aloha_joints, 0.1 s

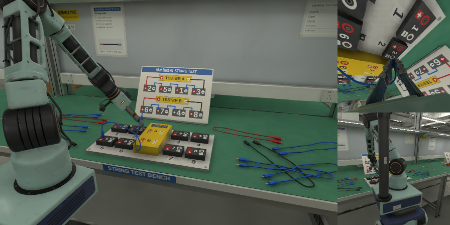R joints -49 31 -39 123 -42 14 95, 542 4 928, 46 -36 -81, 62 78 0, 12. Torso joints 350. Base. Camera -297 -491 1357, 86 35 -37, 38 -93 -1
[-0.851, 0.547, -0.687, 2.146, -0.732, 0.246, 1.659, 0.09, 0.350, 0.000, 0.000, 0.000]

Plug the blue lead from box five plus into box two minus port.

[-0.851, 0.563, -0.689, 2.145, -0.730, 0.235, 1.666, 0.00, 0.350, 0.000, 0.000, 0.000]
